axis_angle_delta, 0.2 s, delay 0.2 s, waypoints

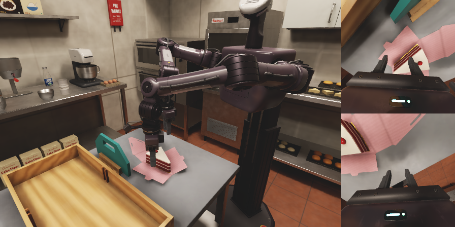R 440 -121 76, 0 0 -100, -13 -99 0, 38. L 587 54 73, 0 0 -100, -37 -93 0, 58. Base. Camera 800 640 540, -41 -82 -41, -89 45 -1

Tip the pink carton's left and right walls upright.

right position: 0.2 9.0 -0.8; rotation: 0.20 -0.26 0.94 0.7
left position: 2.6 2.1 -0.3; rotation: -0.01 0.00 1.00 33.1; gripper: 5.2
base: 0.0 0.0 0.0
